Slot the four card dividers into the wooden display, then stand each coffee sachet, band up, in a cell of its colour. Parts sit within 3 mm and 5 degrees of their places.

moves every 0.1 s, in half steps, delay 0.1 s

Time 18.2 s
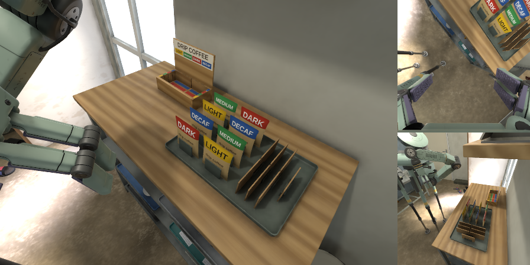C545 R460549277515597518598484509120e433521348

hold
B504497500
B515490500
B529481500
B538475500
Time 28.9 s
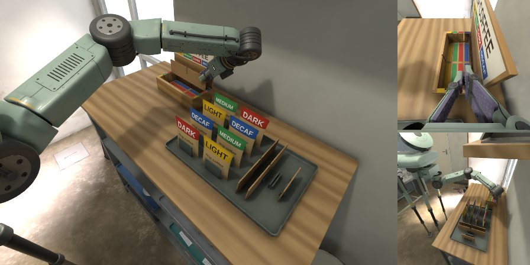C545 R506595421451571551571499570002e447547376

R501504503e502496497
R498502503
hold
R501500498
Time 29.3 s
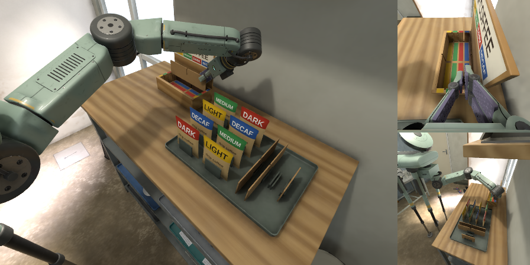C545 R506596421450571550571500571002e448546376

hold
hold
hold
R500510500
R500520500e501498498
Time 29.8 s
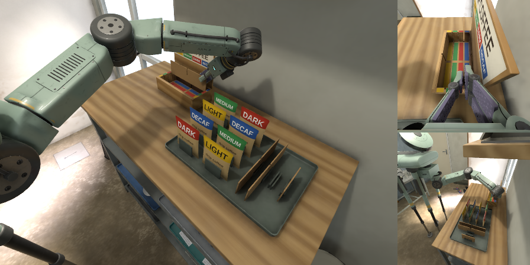C545 R506596421450571550571500571002e448547376

R500528500e503490495
R500526500
R500522500
R499518502500500500510
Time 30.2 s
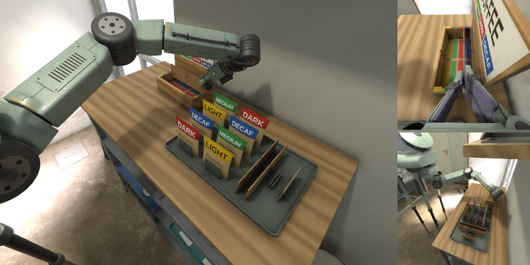C545 R506601421450571550571500571002e449546375

R500508500500500500503
R500500500
R498482499
R498462499
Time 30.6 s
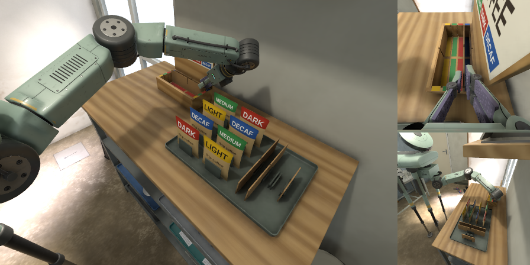C545 R506603421450571550571500571008e449547376

R499436494500502500500
R501418487500504500510e492454486
R509414468498512499500
R519422448497522498500
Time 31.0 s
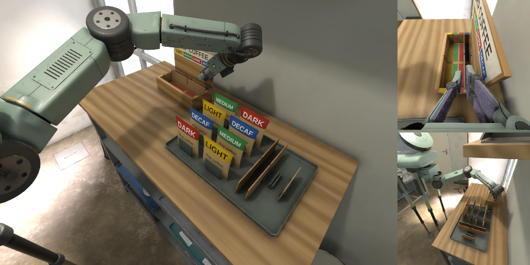C545 R506591420451571551572500570008e447541374

R526448433495530497500
R529470424493534496500
R531490420493536496500e483474494
R531498420493536496500e487478494
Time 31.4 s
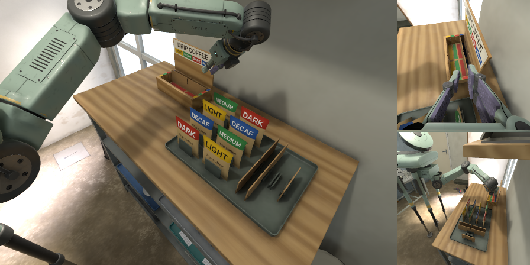C545 R511579407464574557584500554018e443532372

R530502422492534497500e493486496
R531504420492534497500e498492496
R534504420492534497500e502496497
R532504423491534499500e504498498
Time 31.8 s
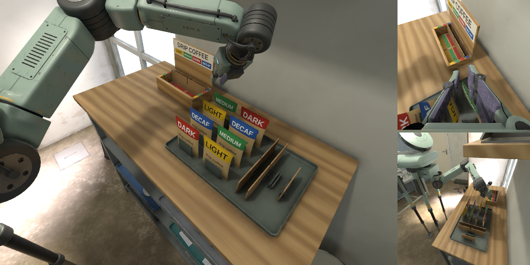C545 R518579389482577561596500529018e441529371

R532504419491536499500e507498497
R530504422491534499500e508500495
R532504419491536499500e514510500
R530504422493534500500e522530507
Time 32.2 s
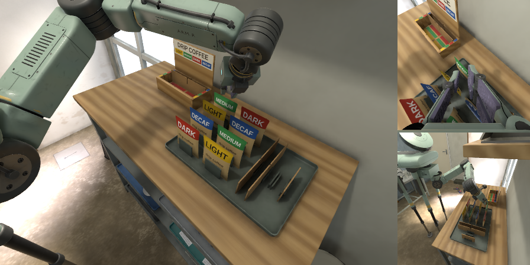C545 R525580372498581559600500504018e442528370

R530504422492534502500e526530504
R531504420492536502500
R532502419492536502500
R531502420492536502500
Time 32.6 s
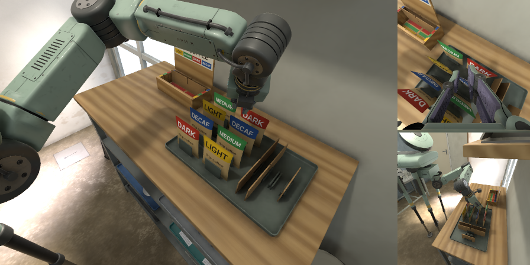C545 R531580355512584553598500478018e447533370

R532502419492536502500
R530504422493534503500e528504485
R531510420493534503500e532506483
R530518422492534505500e534514484
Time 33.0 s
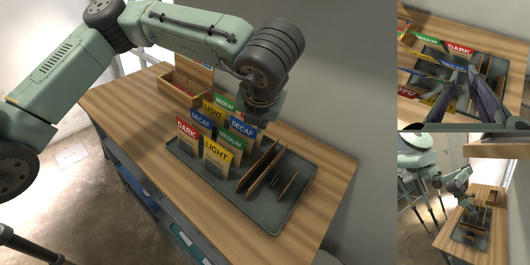C545 R538581338523587544588500453018e454535368

R527540427492532505500e534526488
R522560438495528504500e530532493
R515568462497518501500
R507562481498508499500
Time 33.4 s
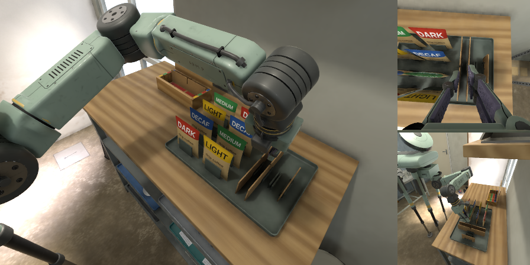C545 R544589323529589534575501434018e461539365

R502546494
R501528498
R499512502
R499504502
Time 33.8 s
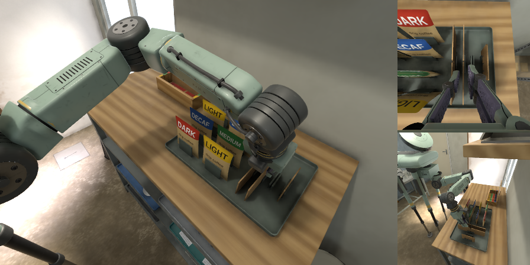C545 R545599320531590532573500431018e463545365

hold
hold
hold
R504514505
R510528511
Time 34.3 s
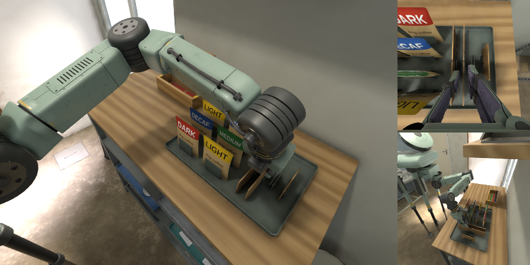C545 R545600321531590532573500431018e463545366

R512538515499502502500
R512540515e502516504
R510532514500500500500
R507522507
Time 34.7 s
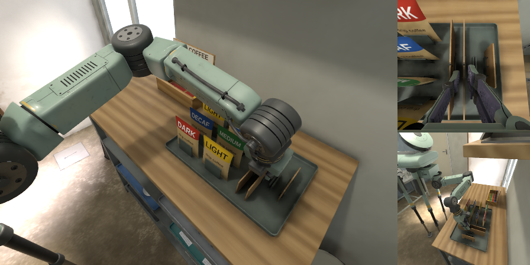C545 R547607324530590532572500431018e464549366

R503510502
R502504501
hold
R500500500500500500482
hold
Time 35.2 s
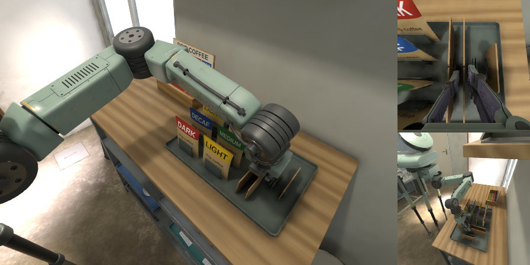C545 R548610324530590532572500431018e464550367

hold
hold
hold
hold
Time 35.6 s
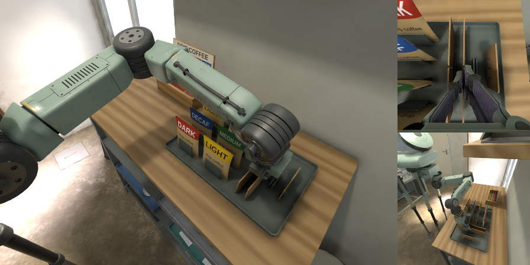C545 R548610324530590532572500431002e464550367

hold
hold
hold
hold
R500482500
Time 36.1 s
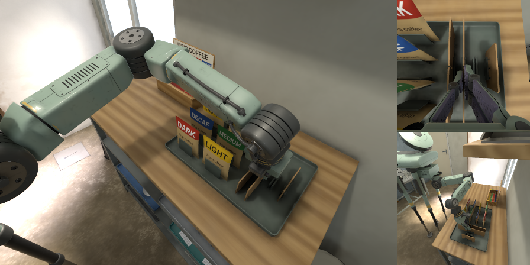C545 R548610324530590532572500431002e464550367

R500460500
R500432500
R499412502e492456490
R497400508500498500500e486446489
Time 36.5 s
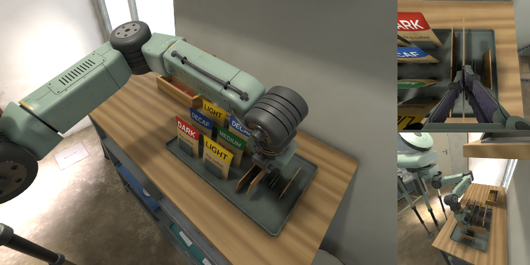C545 R548599324530590532572500431002e463547366

R493400515500494500500
R479410537500484500500
R467428560500474500500
R458452578500468500500
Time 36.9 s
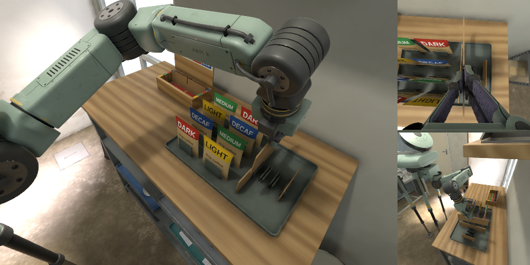C545 R545579330528590534578499437002e459537365

R454472587502464501500e451480521
R453490589502464501500e451484521
R451498589502462501500e452492524
R452502588500462500500e455498523
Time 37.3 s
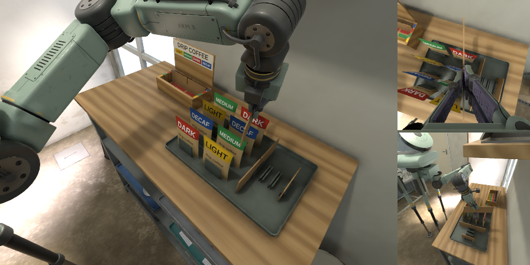C545 R535574348518590540591500459002e449533369

R451502589500462500500e454500521
R451502589500462500500e456498517
R452500588502464501500
R452500588502464501500
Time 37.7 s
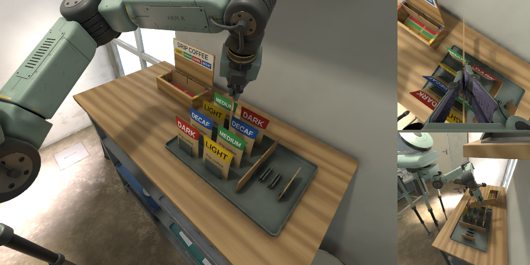C545 R525574367507590543599499486002e439533374

R451502589500464500500
R451502589500462500500e465500511
R452502588500462500500e469498509
R452500588502464501500e472498506
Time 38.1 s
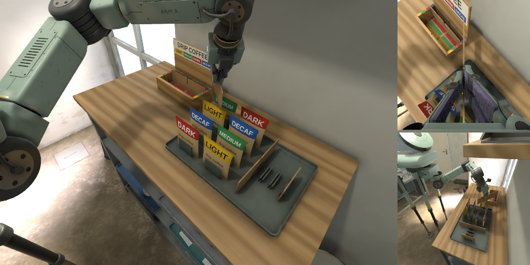C545 R514574386495590543599500513002e431534377

R453502586502464501500e477504507
R451502585500464500500e481506507
R450500587500464500500e481506507
R452502588500464500500e487506506
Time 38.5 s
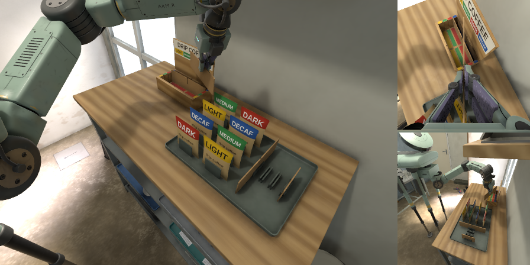C545 R504575404483590540592500539002e425534379

R453506586502464501500e492508505
R455516583502466501500e494514506
R460528571502470501500e497518508
R469540556502476501500
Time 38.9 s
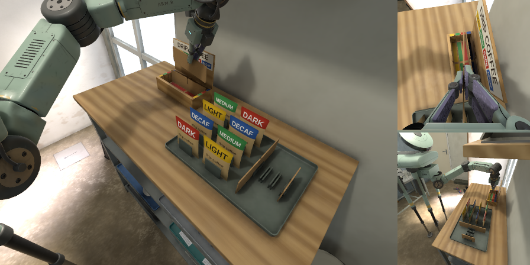C545 R494577422473590534579500562002e424536380

R480548539501484498500
R487556525500490500500
R491554514500494500500
R497544505
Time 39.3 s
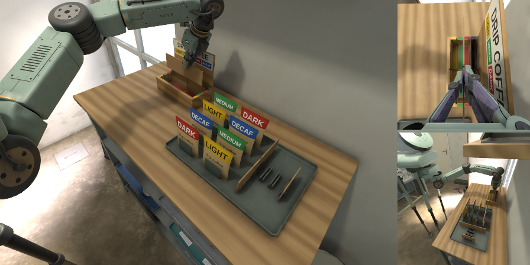C545 R489588430469590531571501570002e423542383

R499530502
R501512498
hold
hold
